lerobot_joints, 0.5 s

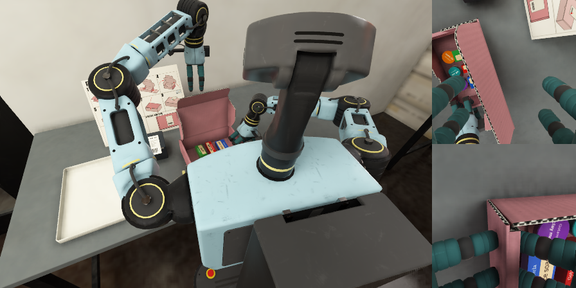R joints 79 43 -91 105 -89 72 140, 441 -86 40, -6 27 -96, -18 94 28, 6, tips 19 -11 109, 19 11 108, -19 11 108, -19 -11 108. L joints 116 17 -88 68 -78 103 46, 540 77 335, 16 1 -99, 98 -11 16, 72, tips 19 44 131, 19 -44 131, -19 -44 131, -19 44 131. Torso joints 641. Base. Camera -160 160 701, 69 -16 -70, -22 -97 0
{"right_j1.pos": 79.5, "right_j2.pos": 42.6, "right_j3.pos": -90.7, "right_j4.pos": 104.8, "right_j5.pos": -89.2, "right_j6.pos": 72.0, "right_j7.pos": 139.6, "right_grip.pos": 5, "right_thumb_x.pos": 18.6, "right_thumb_y.pos": -10.6, "right_thumb_z.pos": 108.5, "right_index_x.pos": 18.6, "right_index_y.pos": 11.3, "right_index_z.pos": 107.9, "right_middle_x.pos": -18.6, "right_middle_y.pos": 10.8, "right_middle_z.pos": 108.3, "right_ring_x.pos": -18.6, "right_ring_y.pos": -10.7, "right_ring_z.pos": 108.0, "left_j1.pos": 116.1, "left_j2.pos": 17.4, "left_j3.pos": -87.6, "left_j4.pos": 67.8, "left_j5.pos": -78.3, "left_j6.pos": 103.1, "left_j7.pos": 45.9, "left_grip.pos": 65, "left_thumb_x.pos": 18.5, "left_thumb_y.pos": 44.1, "left_thumb_z.pos": 130.6, "left_index_x.pos": 18.6, "left_index_y.pos": -44.4, "left_index_z.pos": 130.8, "left_middle_x.pos": -18.6, "left_middle_y.pos": -44.0, "left_middle_z.pos": 131.0, "left_ring_x.pos": -18.6, "left_ring_y.pos": 44.1, "left_ring_z.pos": 130.8, "t1.pos": 640.6, "forward.pos": 0.0, "left.pos": 0.0, "turn_left.pos": 0.0}

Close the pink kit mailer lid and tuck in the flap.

{"right_j1.pos": 79.5, "right_j2.pos": 42.7, "right_j3.pos": -90.7, "right_j4.pos": 104.9, "right_j5.pos": -89.1, "right_j6.pos": 71.9, "right_j7.pos": 139.6, "right_grip.pos": 0, "right_thumb_x.pos": 18.6, "right_thumb_y.pos": -7.4, "right_thumb_z.pos": 107.0, "right_index_x.pos": 18.6, "right_index_y.pos": 5.8, "right_index_z.pos": 103.9, "right_middle_x.pos": -18.6, "right_middle_y.pos": 3.0, "right_middle_z.pos": 102.4, "right_ring_x.pos": -18.6, "right_ring_y.pos": -5.6, "right_ring_z.pos": 104.8, "left_j1.pos": 113.7, "left_j2.pos": 18.4, "left_j3.pos": -88.7, "left_j4.pos": 69.9, "left_j5.pos": -79.9, "left_j6.pos": 100.2, "left_j7.pos": 46.6, "left_grip.pos": 65, "left_thumb_x.pos": 18.5, "left_thumb_y.pos": 44.1, "left_thumb_z.pos": 130.6, "left_index_x.pos": 18.6, "left_index_y.pos": -44.7, "left_index_z.pos": 130.8, "left_middle_x.pos": -18.6, "left_middle_y.pos": -44.5, "left_middle_z.pos": 131.0, "left_ring_x.pos": -18.6, "left_ring_y.pos": 44.0, "left_ring_z.pos": 131.6, "t1.pos": 640.6, "forward.pos": 0.0, "left.pos": -0.2, "turn_left.pos": 0.0}
